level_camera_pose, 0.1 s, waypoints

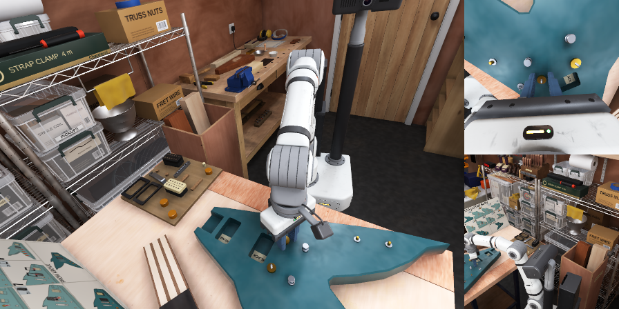R 62 499 302, -1 100 -1, -83 -1 -55, 25. Base. Camera 561, -8 61 79, 99 13 0
R516625326499600499417499445025 B500500500

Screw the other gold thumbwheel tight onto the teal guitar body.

R516625327500600499477499403025
